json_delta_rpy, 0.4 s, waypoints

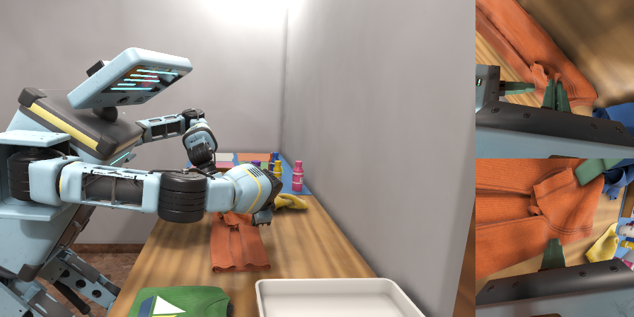R 595 34 19, -8 58 -81, -17 79 58, 0. L 489 74 47, 39 -31 -87, -39 80 -46, 2. Base. Camera 495 -943 455, 4 98 -22, 100 -4 2

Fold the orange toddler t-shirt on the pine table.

{"right": {"position": {"x": 0.0, "y": 0.0, "z": -2.5}, "rotation": {"roll": -0.2, "pitch": 0.0, "yaw": 0.0}}, "left": {"position": {"x": -9.0, "y": -1.8, "z": -6.6}, "rotation": {"roll": -0.1, "pitch": -2.3, "yaw": 0.8}, "grip": 0.00}, "base": {"forward": 0.0, "left": -0.1, "turn_left": 0.0}}
